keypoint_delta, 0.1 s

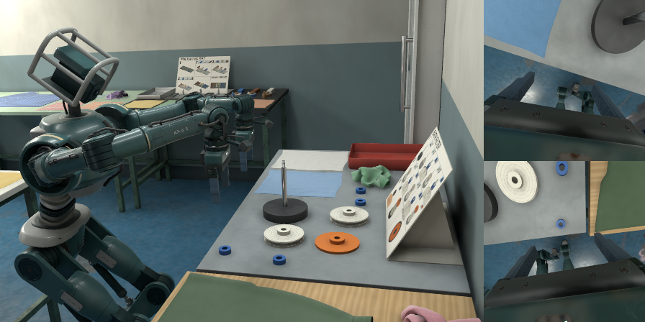R -90 511 1322, 0 100 0, -18 0 -98, 110. L -17 566 1724, 0 100 0, -18 0 -98, 110. Base. Camera 712, -2 31 95, 100 6 0

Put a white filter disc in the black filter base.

R501500501499501499499500499 L501501501499499499499500499 B544530487
